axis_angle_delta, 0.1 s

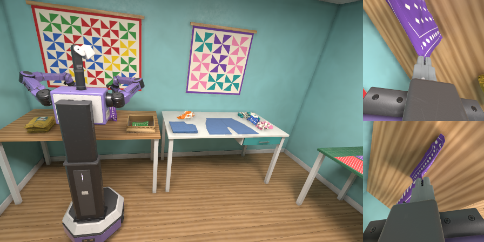R 619 -110 318, 28 30 -91, -63 -66 -41, 2. L 613 227 318, 30 -29 -91, -65 64 -41, 1. Base. Camera -1305 -464 881, 90 -20 -39, -17 -98 9

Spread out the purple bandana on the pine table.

right position: -1.4 0.0 -1.5; rotation: 0.16 0.90 0.40 0.2; gripper: 0.5
left position: -1.4 0.0 -1.5; rotation: 0.07 0.81 -0.59 0.2; gripper: 0.0
